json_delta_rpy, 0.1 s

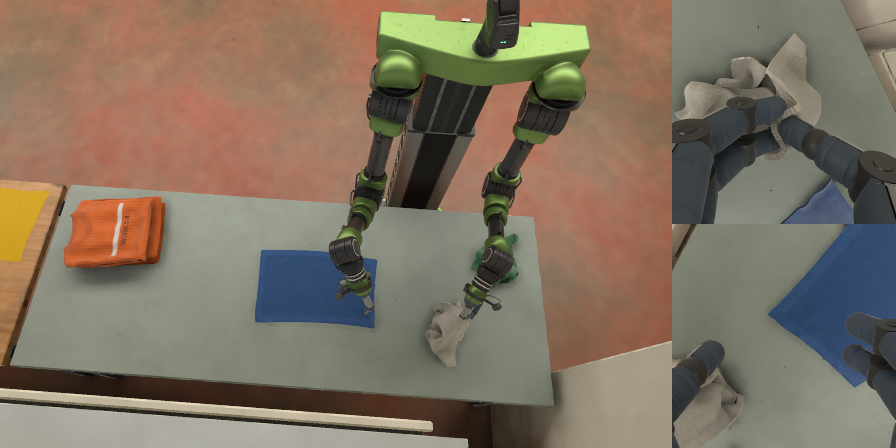R 585 -275 1110, 17 0 -98, -69 -71 -12, 80, tips 0 -49 146, 12 48 147, -12 47 147. L 588 105 1041, 37 0 -93, 71 -64 29, 0, tips 0 4 141, 12 -7 144, -12 -6 144. Base. Camera 980 -332 2599, -40 -2 -91, -8 100 2

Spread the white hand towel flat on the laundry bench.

{"right": {"grip": 0.64}}
